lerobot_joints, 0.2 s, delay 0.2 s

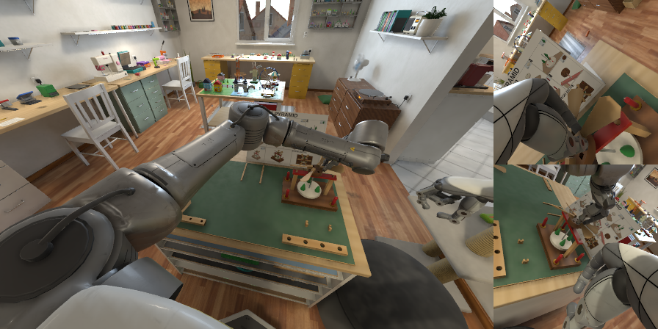R joints 75 84 -76 115 107 -45 -17, 603 -303 241, 0 0 -100, 52 85 0, 6, tips 17 35 123, 18 67 124, 7 47 80, -11 44 71. L joints 88 20 -85 81 57 -95 90, 723 -12 197, -12 26 -96, -96 -28 4, 0, tips 17 -40 135, 17 -63 136, 7 -48 70, -11 -45 63. Torso joints 721. Base. Camera 131 36 648, 66 35 -66, 47 -88 0
{"right_j1.pos": 75.4, "right_j2.pos": 84.5, "right_j3.pos": -75.7, "right_j4.pos": 115.3, "right_j5.pos": 107.3, "right_j6.pos": -44.5, "right_j7.pos": -17.2, "right_grip.pos": 6, "right_thumb_x.pos": 17.0, "right_thumb_y.pos": 34.7, "right_thumb_z.pos": 122.7, "right_index_x.pos": 18.2, "right_index_y.pos": 67.3, "right_index_z.pos": 123.9, "right_middle_x.pos": 7.0, "right_middle_y.pos": 47.2, "right_middle_z.pos": 80.2, "right_ring_x.pos": -10.7, "right_ring_y.pos": 43.6, "right_ring_z.pos": 71.3, "left_j1.pos": 88.1, "left_j2.pos": 20.2, "left_j3.pos": -84.7, "left_j4.pos": 80.5, "left_j5.pos": 57.0, "left_j6.pos": -94.8, "left_j7.pos": 89.7, "left_grip.pos": 0, "left_thumb_x.pos": 16.6, "left_thumb_y.pos": -39.5, "left_thumb_z.pos": 135.2, "left_index_x.pos": 17.0, "left_index_y.pos": -63.4, "left_index_z.pos": 135.6, "left_middle_x.pos": 7.3, "left_middle_y.pos": -48.3, "left_middle_z.pos": 70.1, "left_ring_x.pos": -10.9, "left_ring_y.pos": -45.4, "left_ring_z.pos": 62.9, "t1.pos": 721.3, "forward.pos": 0.0, "left.pos": 0.0, "turn_left.pos": 0.0}

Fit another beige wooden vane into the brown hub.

{"right_j1.pos": 75.4, "right_j2.pos": 84.5, "right_j3.pos": -75.7, "right_j4.pos": 115.3, "right_j5.pos": 107.3, "right_j6.pos": -44.5, "right_j7.pos": -17.2, "right_grip.pos": 6, "right_thumb_x.pos": 17.3, "right_thumb_y.pos": 35.4, "right_thumb_z.pos": 122.7, "right_index_x.pos": 18.3, "right_index_y.pos": 66.4, "right_index_z.pos": 123.8, "right_middle_x.pos": 6.9, "right_middle_y.pos": 47.4, "right_middle_z.pos": 80.5, "right_ring_x.pos": -10.7, "right_ring_y.pos": 43.6, "right_ring_z.pos": 71.4, "left_j1.pos": 87.9, "left_j2.pos": 20.1, "left_j3.pos": -84.8, "left_j4.pos": 80.2, "left_j5.pos": 56.8, "left_j6.pos": -94.9, "left_j7.pos": 90.2, "left_grip.pos": 0, "left_thumb_x.pos": 16.7, "left_thumb_y.pos": -46.8, "left_thumb_z.pos": 132.8, "left_index_x.pos": 18.1, "left_index_y.pos": -55.7, "left_index_z.pos": 133.2, "left_middle_x.pos": 7.2, "left_middle_y.pos": -48.4, "left_middle_z.pos": 70.2, "left_ring_x.pos": -10.9, "left_ring_y.pos": -45.4, "left_ring_z.pos": 63.0, "t1.pos": 721.3, "forward.pos": 0.0, "left.pos": 0.0, "turn_left.pos": 0.0}
